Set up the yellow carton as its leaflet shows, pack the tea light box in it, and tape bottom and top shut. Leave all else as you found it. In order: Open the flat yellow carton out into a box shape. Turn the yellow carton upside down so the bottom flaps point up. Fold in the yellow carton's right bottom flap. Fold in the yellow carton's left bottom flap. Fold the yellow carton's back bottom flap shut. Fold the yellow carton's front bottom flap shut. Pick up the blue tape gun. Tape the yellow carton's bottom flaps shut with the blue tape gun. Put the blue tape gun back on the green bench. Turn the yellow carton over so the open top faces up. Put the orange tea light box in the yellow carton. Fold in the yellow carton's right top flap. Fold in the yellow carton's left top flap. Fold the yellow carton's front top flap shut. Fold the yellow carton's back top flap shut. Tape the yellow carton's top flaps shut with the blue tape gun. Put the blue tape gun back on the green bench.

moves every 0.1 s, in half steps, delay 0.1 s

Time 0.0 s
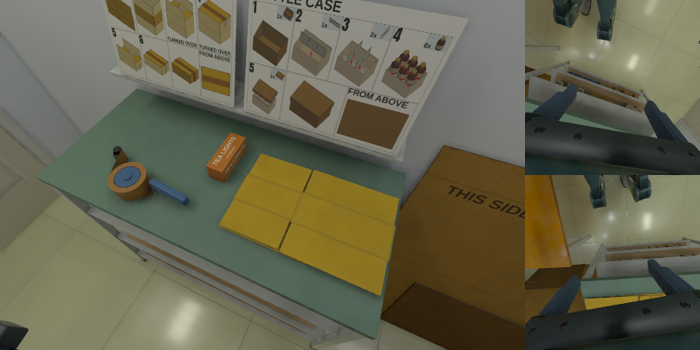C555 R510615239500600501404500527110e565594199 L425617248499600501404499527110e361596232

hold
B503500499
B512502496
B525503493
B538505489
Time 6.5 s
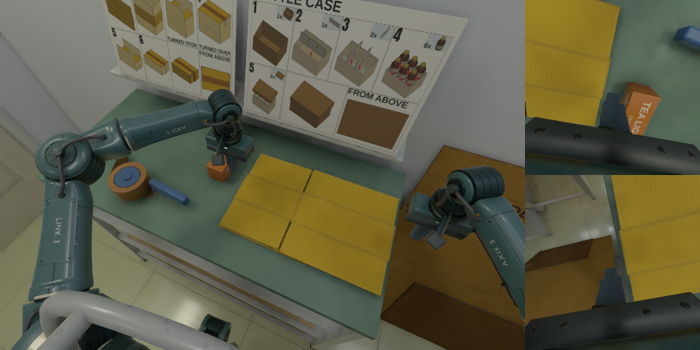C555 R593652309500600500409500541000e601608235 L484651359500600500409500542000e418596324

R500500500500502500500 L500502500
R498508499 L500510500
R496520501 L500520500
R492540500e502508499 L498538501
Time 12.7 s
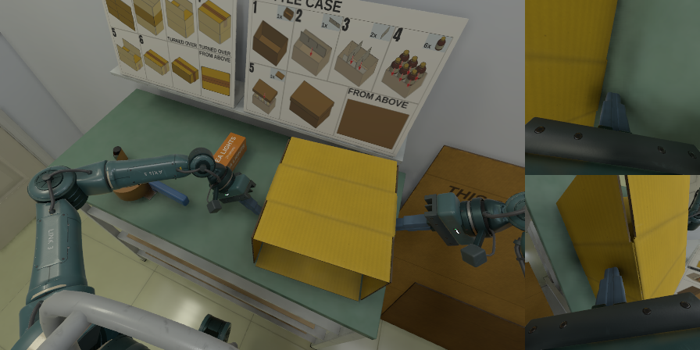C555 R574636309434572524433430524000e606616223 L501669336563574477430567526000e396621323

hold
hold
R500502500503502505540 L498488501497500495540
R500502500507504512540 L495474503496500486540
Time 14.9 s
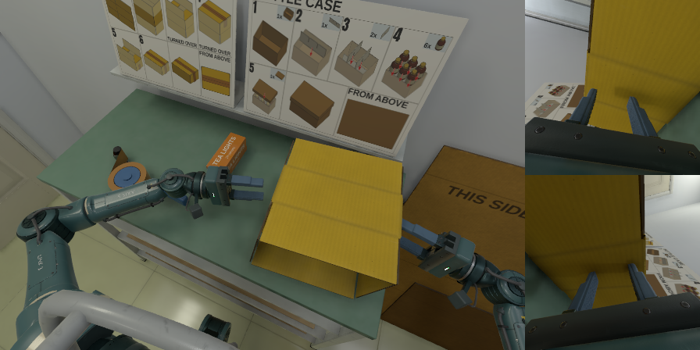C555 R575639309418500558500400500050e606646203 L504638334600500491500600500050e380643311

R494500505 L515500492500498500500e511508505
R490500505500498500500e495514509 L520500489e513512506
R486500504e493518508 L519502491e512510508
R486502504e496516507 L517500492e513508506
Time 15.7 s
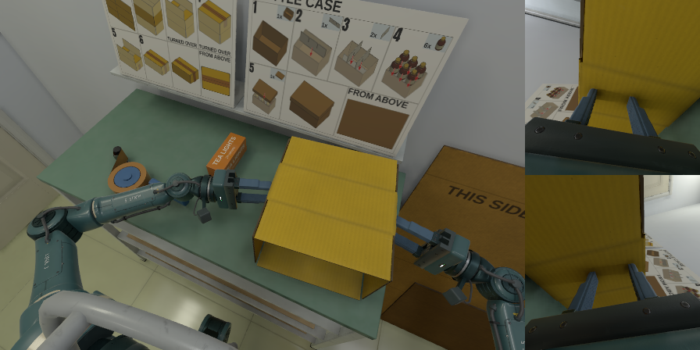C555 R573638310418499557500400499050e604651206 L509638333600500493500600500050e383646313

hold
R489500501 L508498494
R489496501498498499500e496508505 L507494496
R487486502493500502500e496508505 L507484498493502502500e508496507
R483474501488502505500 L506474502488504505500
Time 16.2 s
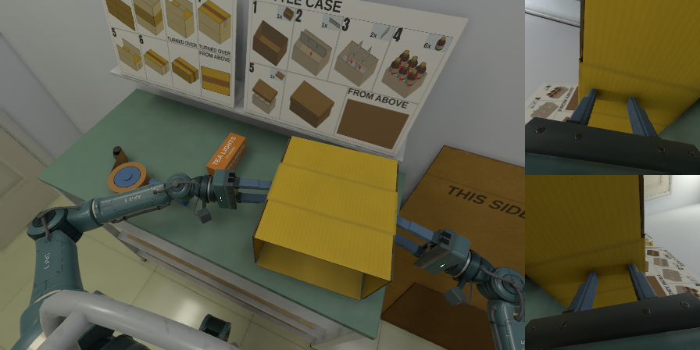C555 R573638310418500557500400500050e604652206 L509638333600500493500600500050e383646313

R479462500479506508500 L505460506479508508500
R475454499469508512500 L503452509467510513500
R472452496460510515500 L502450513460512515500
R470452495457510518500 L502454515457514518500
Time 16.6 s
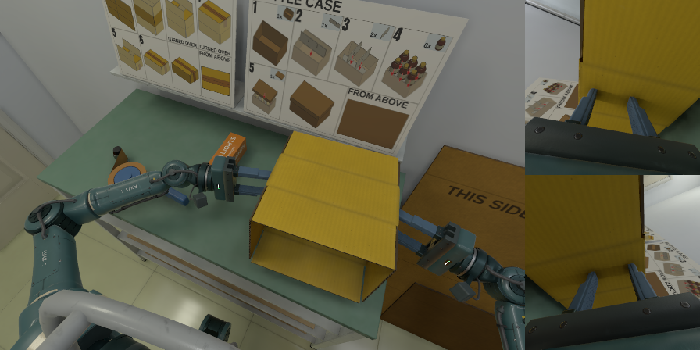C555 R571630309421505561508402518050e606645203 L508629335599506488492598482050e385638316

R470460495456512520500 L502460515456514520500
R470468495456512520500 L502468513456514520500
R470476495458512523500 L503476511458514523500
R470482495457512525500 L503480511458514523500
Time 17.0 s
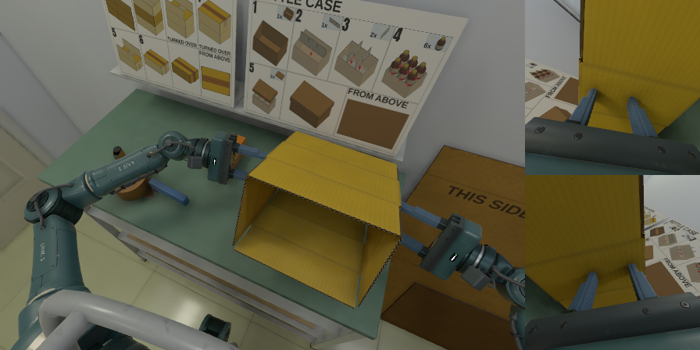C555 R567622308426513565525414545050e607637200 L507622340596514475476585454050e390631320

R471490493457512525500 L505486512457514525500
R473496494459512525500 L505494510457514525500e540474520
R472504496459512525500 L507502511459514525500e546474522
R471510498460512528500 L507508511461514526500
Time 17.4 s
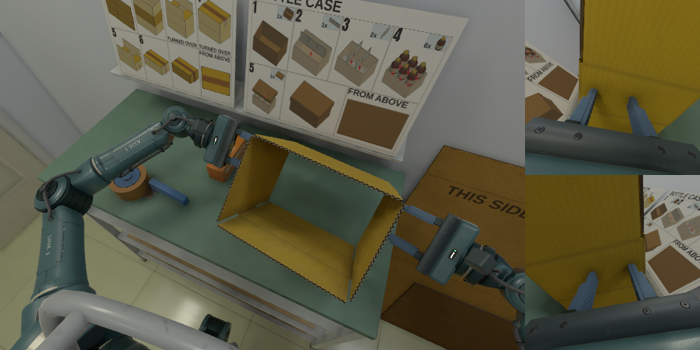C555 R563620306429520567544437565050e608633198 L506620344590521461457562435050e398626324

R473520498460512528500 L507516512460514528500
R473524498462512530500 L509522511460514528500
R473532498462512530500 L509530511462514530500
R473538498464512531500 L509534511464514531500
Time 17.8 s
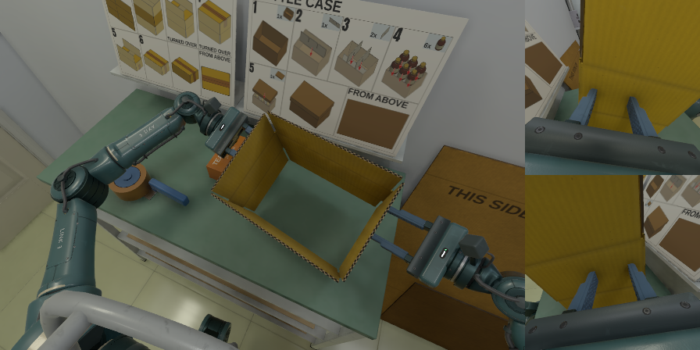C555 R559624305430524568560468573050e608632197 L506624348581525446441532426050e409624328

R475540499467512528500 L508538507467512528500
R477540499472510523500 L508538502473510521500
R481536501483506516500 L508534500481508513500
R485530502491502510500e500498500 L509526497489504509500
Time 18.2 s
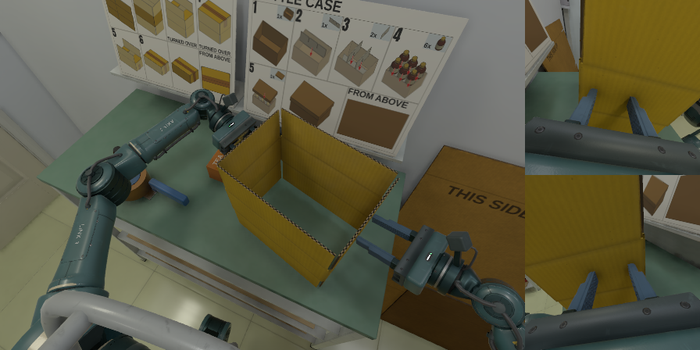C555 R555632305431526568569495572050e608632195 L506632351571526435432504427050e419626330

R489520503496500505500 L509518492
R491510502 L509510492
L509504492500502500500
hold
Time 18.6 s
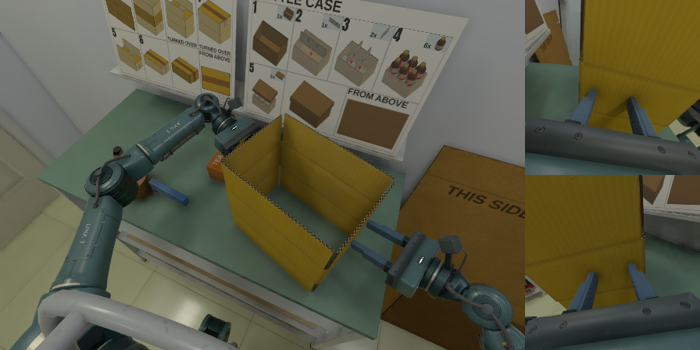C555 R555635304431526567570500572050e607632194 L506635351570526433431500428050e420626330

R493500504500500500500
hold
hold
R496500501 L504498495500502500540
R501498496 L500496500500502500540
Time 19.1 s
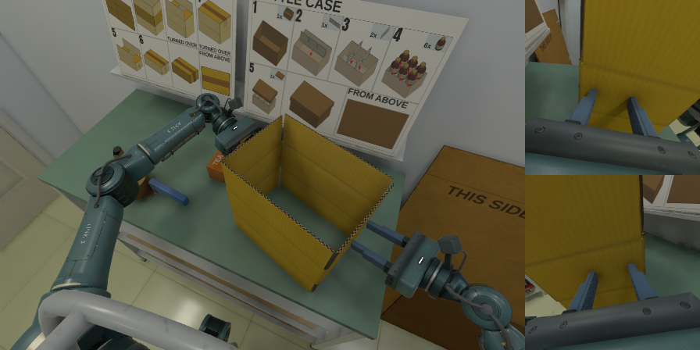C555 R555635304431526567570500572050e607632194 L506635351569527433431500428051e421626330

R505496489498500499500 L489488507503500503540
R511492483497500497500 L476474516510500509540
R508482479493500494500 L467454519518500518540
R503476482490500491500 L468436518524500524500
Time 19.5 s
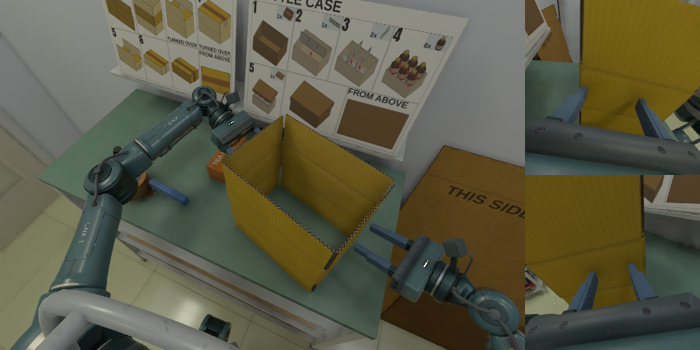C555 R556633301431529567570500572050e607630191 L502630354567535435430500428088e421621330

R496470484489500488500 L469424514531502528500
R491468487489500488500 L467418511538508526500
R489466486487500488500 L471422506544520515500
R488466486487500488500 L477432501549532504500
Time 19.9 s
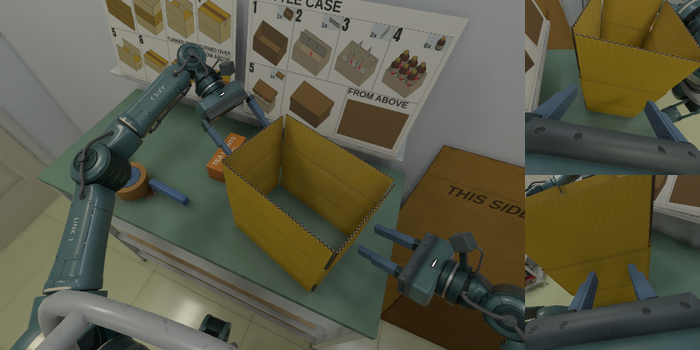C555 R555627298434540564570500572050e608627193 L495614356556562444426507434110e426604327

R487464488489500486500 L480442496553546491500
R489466488489500486500 L484448491556558481500e525446478
R489466488487500488500 L489456488555562477500e513446477
R489466486487500488500 L492458483555566477500e502452478
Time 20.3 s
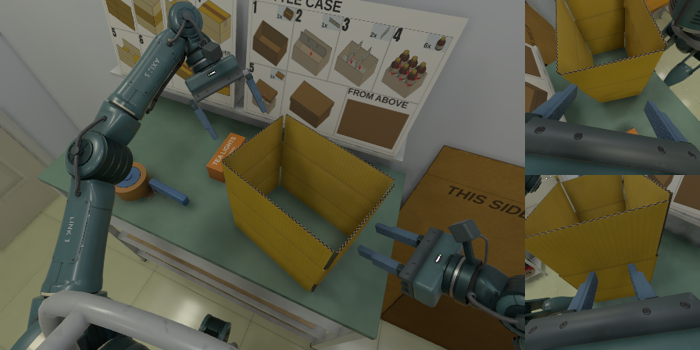C555 R552620295439552560570500571050e608625199 L492603354544577454410536474110e431593323

R489464486487500488500 L500468473553568476500e486466485
R489464486487500488500 L509478461549570477500
R489466488487498488500 L519488449544568478500
R489466488489498488500 L528494440537564480500
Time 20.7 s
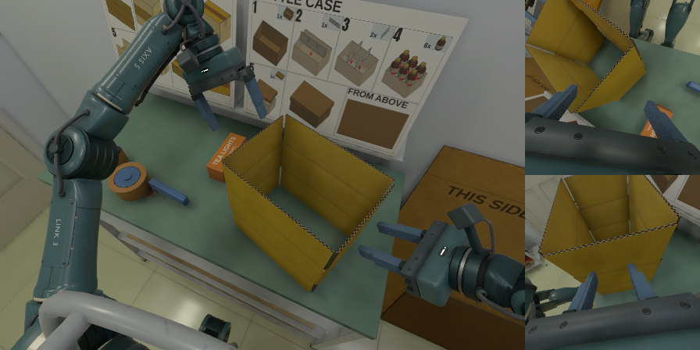C555 R550612292444563554570500572050e609620207 L494597347537586464420549534110e427587321

R489468488489500488500 L535498439527550485500
R491474489491500489500 L537500446517534491500
R494482492494500492500 L530500461509518497500
R497490495495500496500 L522500475502506499500
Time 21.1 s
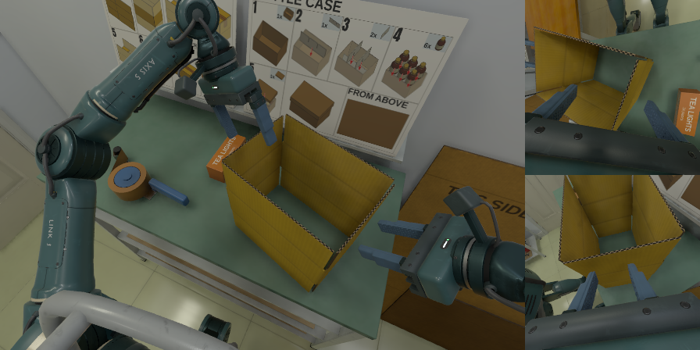C555 R548607290449570550570500572050e608615213 L501597336534588468436547561110e426587320

L512500489
R500498500
hold
L500500500
hold
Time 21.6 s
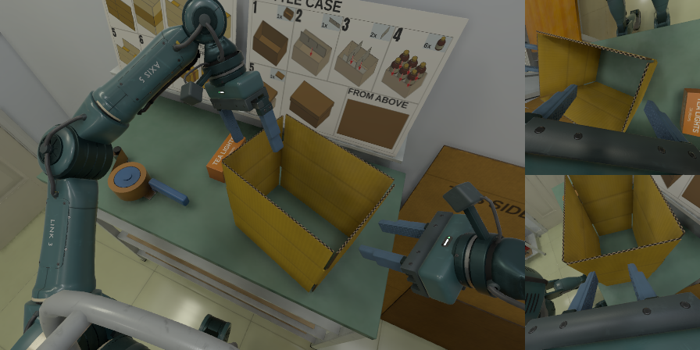C555 R548606290449571549570500572050e608615214 L502597334534588467437547561110e427587320

hold
R492500506 L504500495
R484502512 L510502486
R472506523 L520504475502500501500
R464508531 L529510467503500503500
R460514536500498500500e491490539 L536516463505500506500e512490493
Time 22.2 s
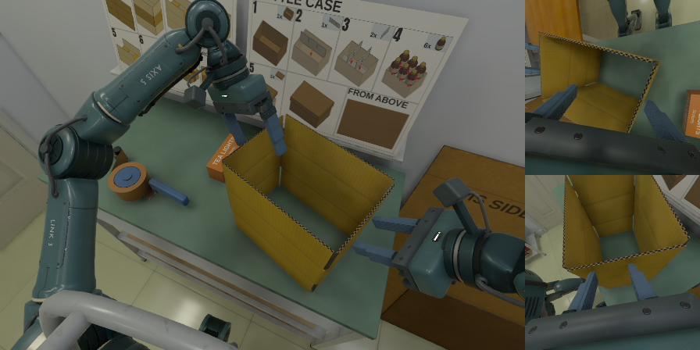C555 R544607293449571549570500572050e607614219 L505598330534589468436546562110e428586320

R459520538 L539526461505500506500e516490494
R462526537 L538534463507500506500
R465530533500500500500 L535544467510500509500
R471532529 L531552474514500515500
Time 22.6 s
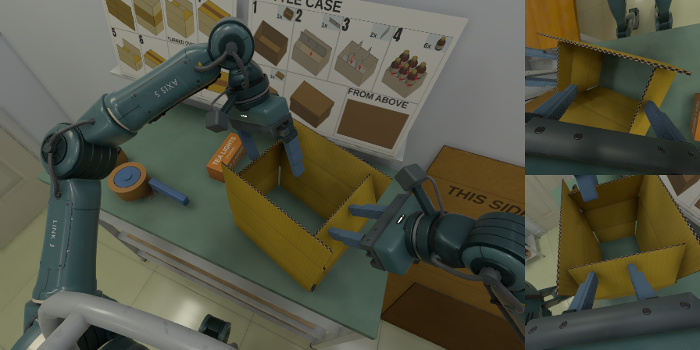C555 R536610301449571549569500572050e605613227 L512603323529592473434540564110e432585319

R474534524 L525558478517500520500
R480536519 L520560483518500522500
R485536514 L514562488520500523500
R491530508 L509562492522500523500
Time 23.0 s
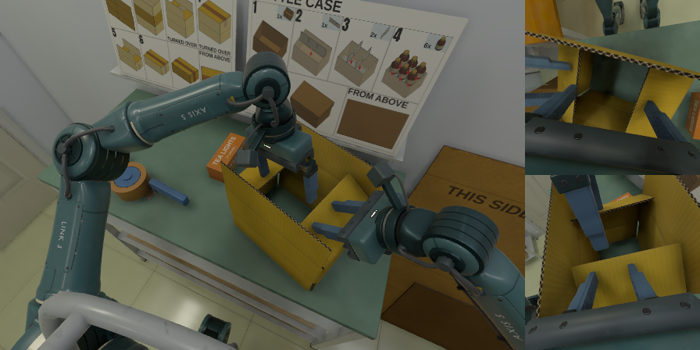C555 R532617305449571549570500572050e604615230 L517615318515598486429521568110e439583317

R499516504 L505556497521500521500e529490488
R510480501 L502540499516500517500
R521438500 L500526500509500511500
R532406512
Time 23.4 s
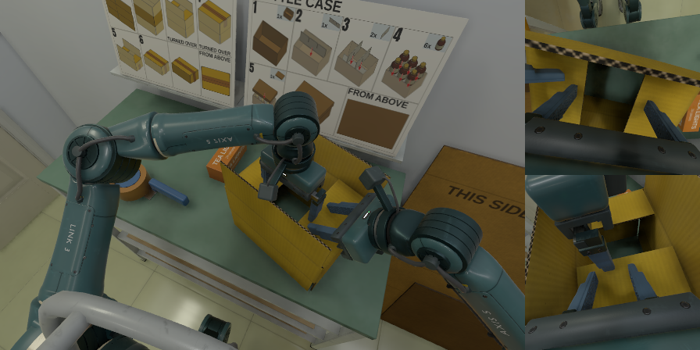C555 R533616306449571549569500572050e604614231 L518624317501600499428501569110e444582315

R541396529502500499500 L500508500
R550406550509500492500
R559428570515500486500 L500506500
R572456588523500478500e476468532
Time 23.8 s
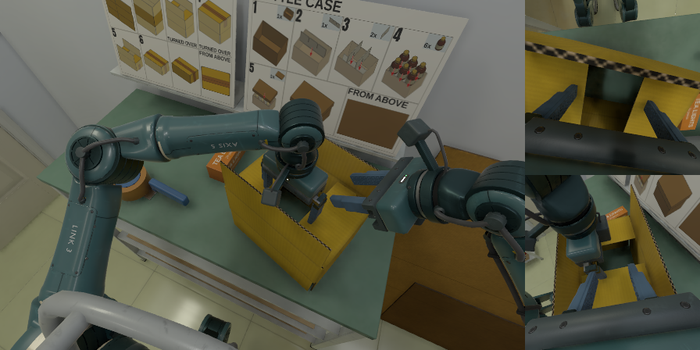C555 R542596313451570552569495572050e599605238 L518624317500600501428500569110e444582315

R579480601530500469500e482484524
R574500595532502468500e490500518
R560516578531502472500e499512510
R532530541523500480500
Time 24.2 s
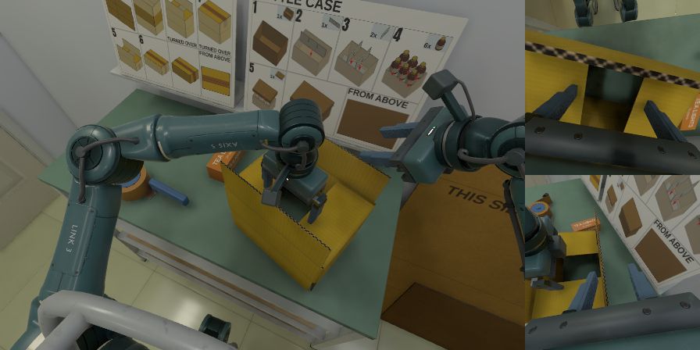C555 R556592332465567565565467568050e596604242 L518624317500600500428500569110e444581315

R503540505514500488500
R479536479
R471526471
R470522468495500503500
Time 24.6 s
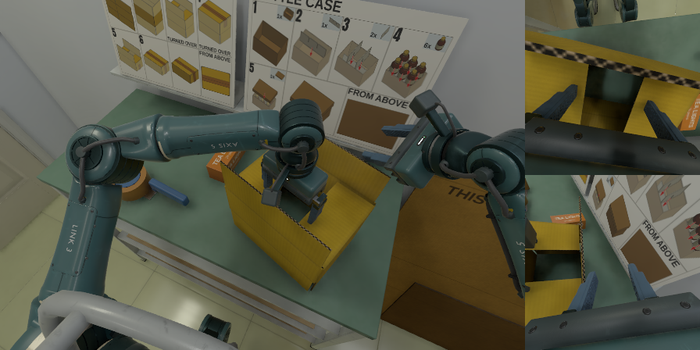C555 R556599332470563571562456565050e600608238 L518625317500600500428500569110e444582315

R470530468489500509500
R471542471477500520500
R473552473469500528500
R476564476464498531500
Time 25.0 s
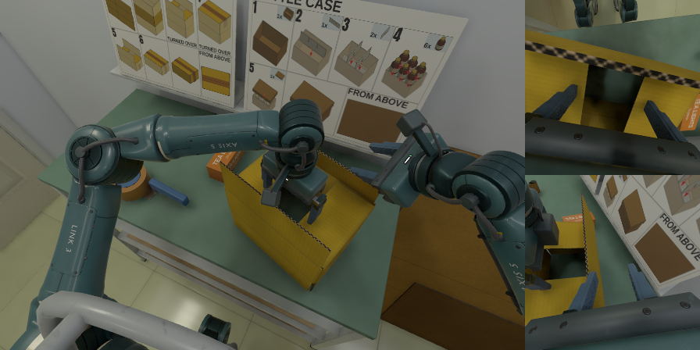C555 R550603326464566566567469568049e601610236 L518624317500600500428500569110e444582315

R477574479466496532500
R480572482477492527500
R486568483489488522500
R493552488498488514500
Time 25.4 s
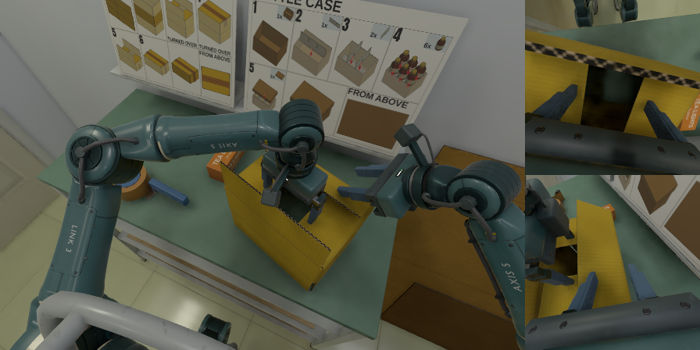C555 R546615321447568551567497574050e603619235 L518625317500600500428500569110e444582315

R498536491502490507500
R499520496
hold
hold
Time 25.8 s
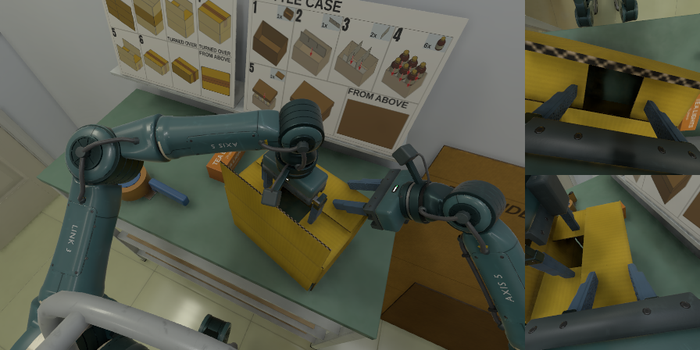C555 R545621320441564549563500577050e604622233 L518625317500600500428500569110e444582315

L498488501500500500460
L496466501498498501460
R500506500 L487438500487486502460
L481414501476472503460
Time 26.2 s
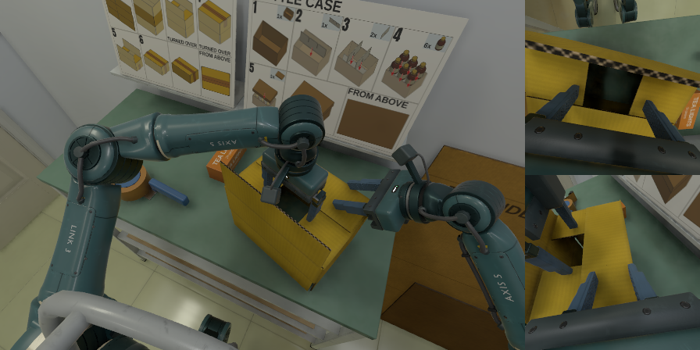C555 R545621320441564549563500577050e604622233 L517620317500600499427501568096e444580314

L471406500460450507460
L468410495447434511468
L464420487442424514500e493484488
L463434478442420518500e470470483
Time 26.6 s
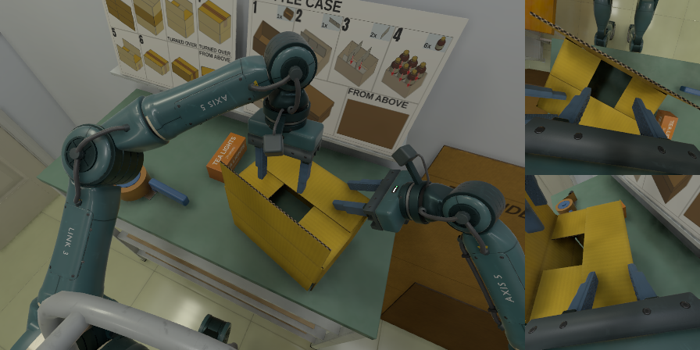C555 R545621320441564549563500577050e604622233 L512601317501595468406512533060e445578311

L457450462449418524500e438472492
L452470450453416532500e410482500
L451484442456416537500e392486497
L451490440455418539500e388488490
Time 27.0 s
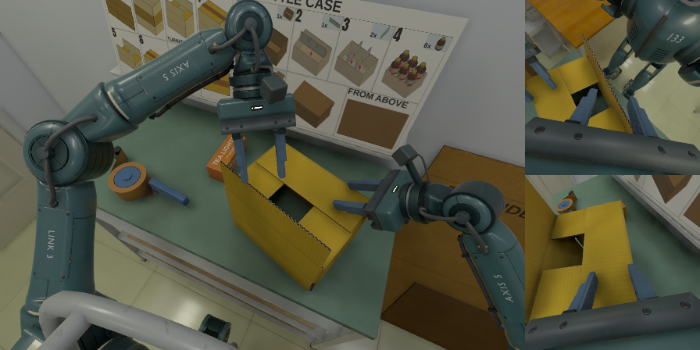C555 R545621320441564549563500578050e604623233 L502592308513579440404494472050e428573310

L460502446460426536500e396492484
L470516460466440532500e417500486
L492532485477462522500e457508498
L512540510486482512500e497512510
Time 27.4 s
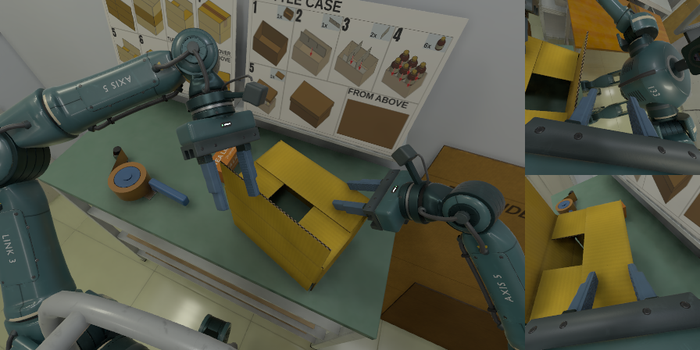C555 R545621320441564549563500578050e604622233 L494593298528565430433461437050e411572308

L527536527
L532526532
L532522532506500495500
L530530532511500491500
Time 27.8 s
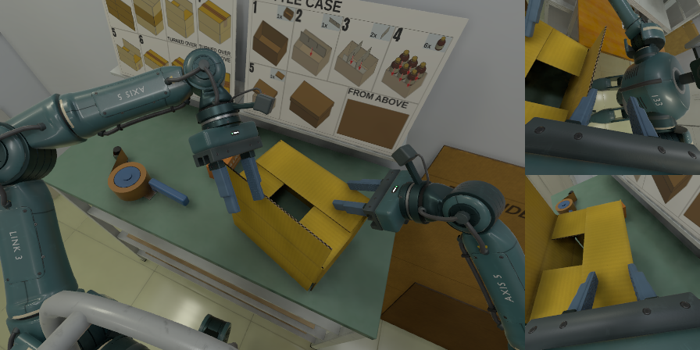C555 R545621320441564549563500577050e604622233 L500599303530563429437456435050e417575311

L529540529522500482500
L527552529531500474500e480506503
L524564524534500470500e468510501
L522578523531500472500e467516505
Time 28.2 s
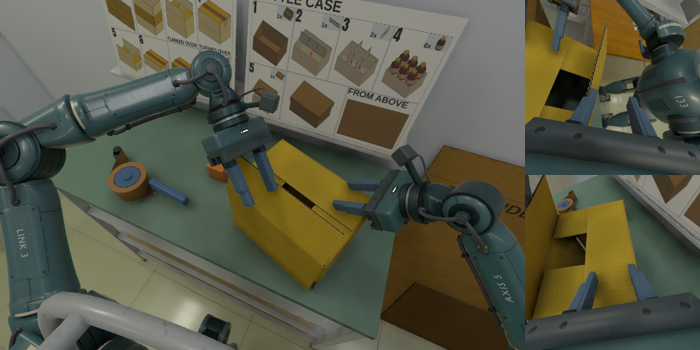C555 R545621320441564549563500578050e604622233 L505605309541569440432480430050e414576312

L517576520523500480500
L512570514514500488500
L506554508507500496500
L501538502
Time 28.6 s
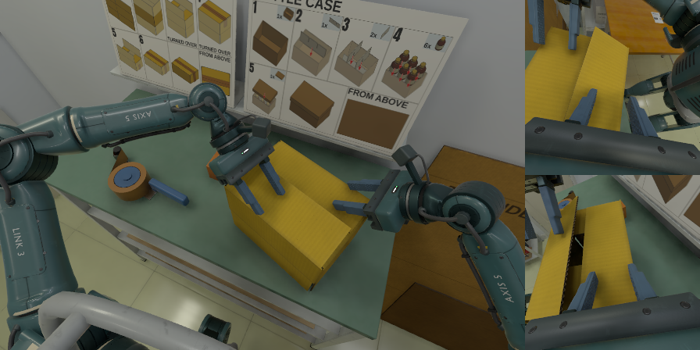C555 R545621320441564549563500578050e604622233 L509619313552570451431501428050e410580314

L500520500
L500512500
hold
hold
R498502501500498500500
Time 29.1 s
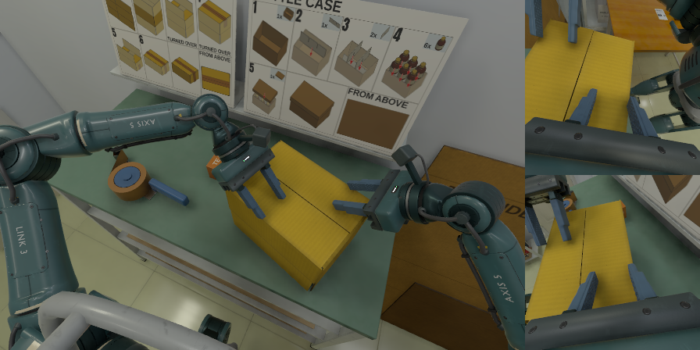C555 R545621320441564549563500577050e604622233 L509621313552570451431501428050e410581314

R493500502500496500500
R487498500499488502500
R480496498499478504500
R474496496500466506500
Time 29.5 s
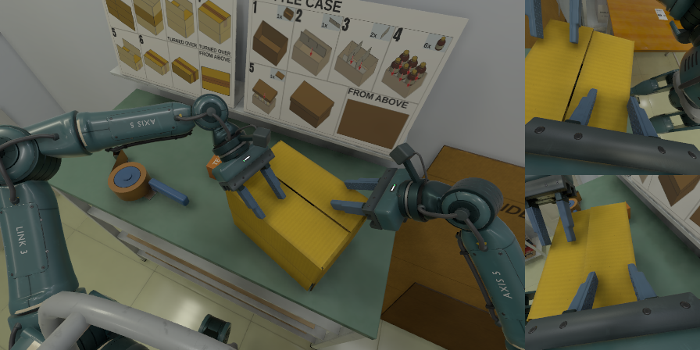C555 R542620319436563543557501582050e603623235 L509621313552570451431501428050e410581314

R468498495502454509500
R464502494503444509500
R465504492503440511500
R465504490501440511500
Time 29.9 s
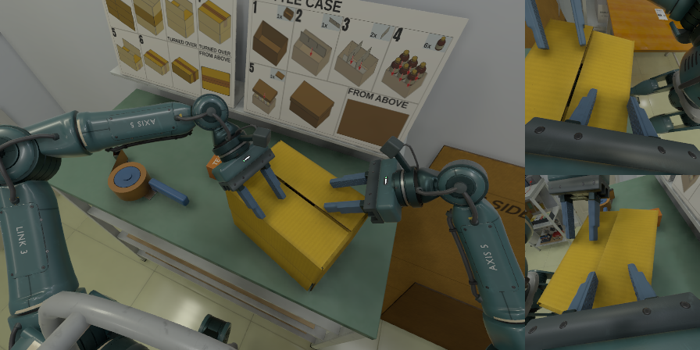C555 R536619318420558518523502597050e597626246 L509621313552570451431501428050e410581314

R467504490501440511500
R471502491503444511500 L494502505
R475504493502450509500 L489492509
R481506494500462506500 L474474524501500502500
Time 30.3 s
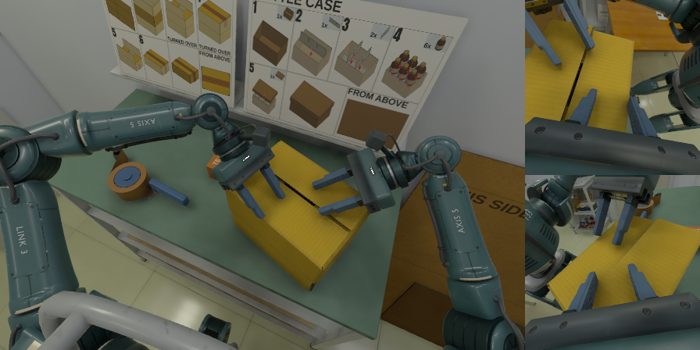C555 R530619316415551486484500599050e588627258 L508620314551570451431500428050e410581314

R487506496501474504500 L458462536503498505500
L436458546505496510500e472486481
R498508499 L418466553510496515500e466482475
R500508500499498498500 L397482557517494522500
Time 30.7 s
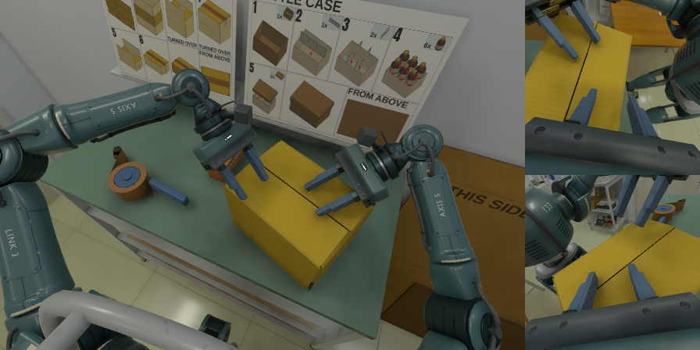C555 R528619315416550477473499596050e584626262 L496613323548576455433499426050e404579311

L385500558519490527500e447506480
L377510557521490529500e445514482
L375512557522490530500e448522487
Re503496497 L375510557522490532500
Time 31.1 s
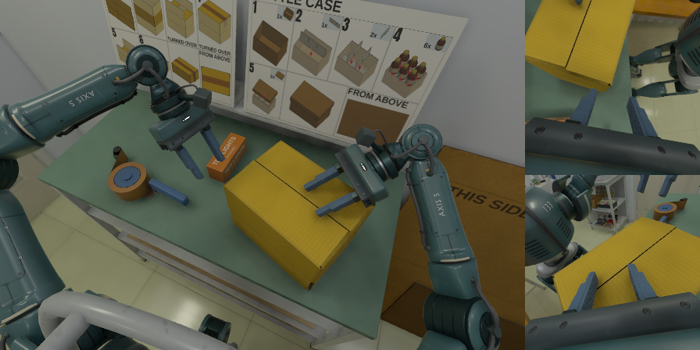C555 R528619315417550476472500596050e584626262 L471613334535589470438498421050e393581307

L374510559522488532500
L374508559522490532500
L375510557522490532500
L380514554522490530500
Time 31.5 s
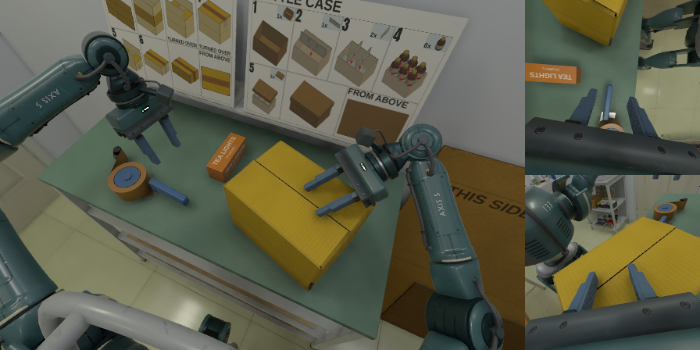C555 R528619315417550476472500596050e584625262 L445615346517598487446498416050e385584304

L389520550521490527500
L411538540516494524500
L437560529509496517500
L466584517505498510500
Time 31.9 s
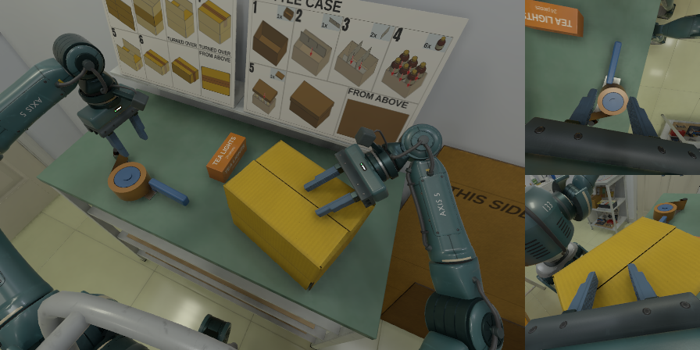C555 R528619315417550476472500596050e584625262 L426623355502600499451500413050e378589302

L485598508e471560508
L496598501
L500586500
L502560501
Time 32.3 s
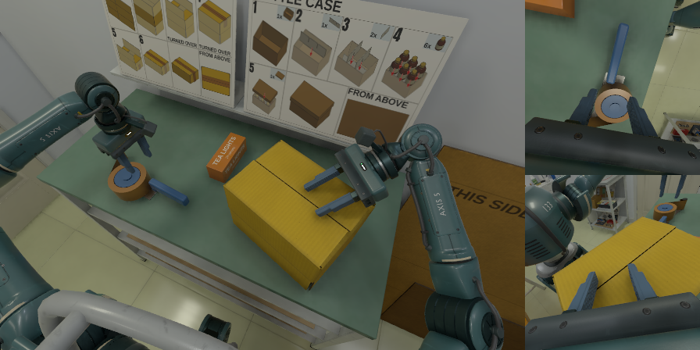C555 R528619315417550476472500596050e584625262 L424642356500600500451500413050e373600303

L500538500
L500518500
hold
hold
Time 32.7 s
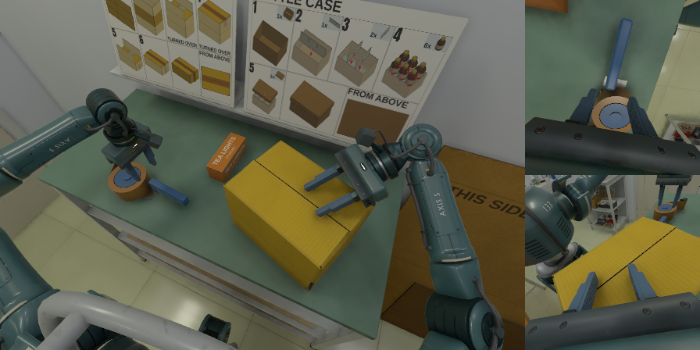C555 R528619315417550476472500596050e584625262 L424647356500600500451500413050e372602303

hold
hold
hold
L501500502
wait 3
L502512501
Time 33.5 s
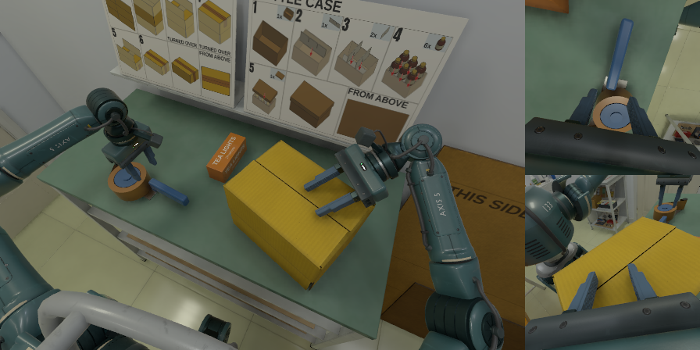C555 R528619315417550476472500596050e584625262 L425647356500600500451500413050e372602303

L504526501
L504546501e496530507
L506560500
L504566499
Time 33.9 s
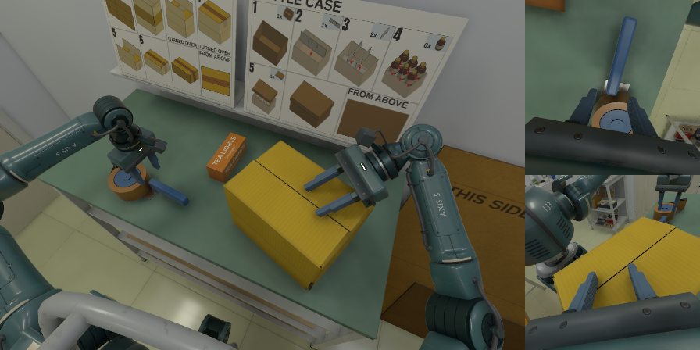C555 R528619315417550476472500596050e584625262 L425656356500600500451500413050e372607304

L502560501
L500554500e495526503
L500546500
L500532500
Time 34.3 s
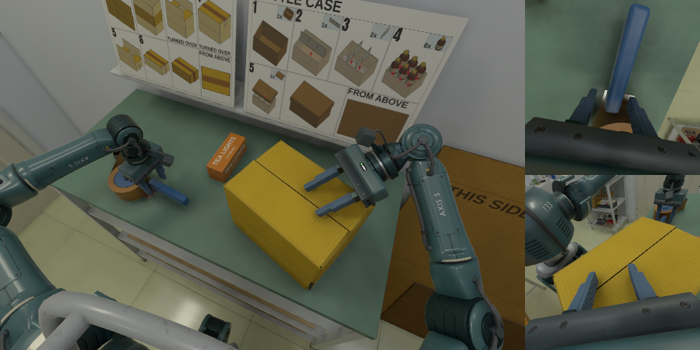C555 R528619315417550476472500596050e584625262 L426667356500600500451500413050e371611305

L500518500502500501500
L500508500
hold
hold
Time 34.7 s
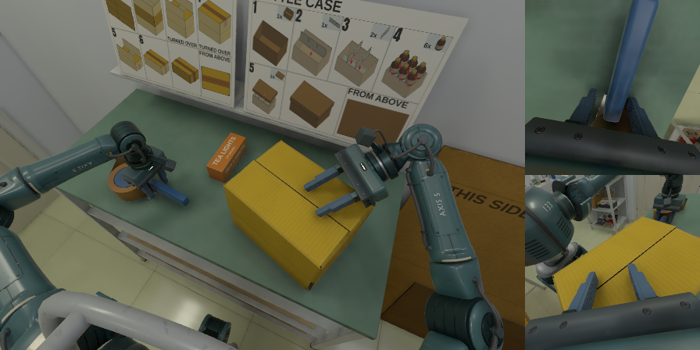C555 R528619315417550476472500596050e584625262 L426670356500600500451500413050e371612305

L502500501500500500460
L502500501500500500460
L500500500500500500462
hold
hold
